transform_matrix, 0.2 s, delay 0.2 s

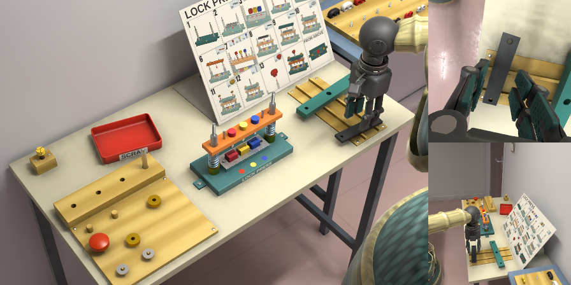R 591 -465 64, 0 0 -100, 100 -8 0, 42. Base. Camera -97 509 1117, 56 -43 -71, -61 -79 0
matrix: 0.079 0.997 -0.001 0.591 0.997 -0.079 -0.001 -0.465 -0.001 -0.001 -1.000 0.064; gripper: 0.042
base: 0.000 0.000 0.000

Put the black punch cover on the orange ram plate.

matrix: 0.080 0.997 0.001 0.590 0.997 -0.080 -0.002 -0.465 -0.002 0.001 -1.000 0.058
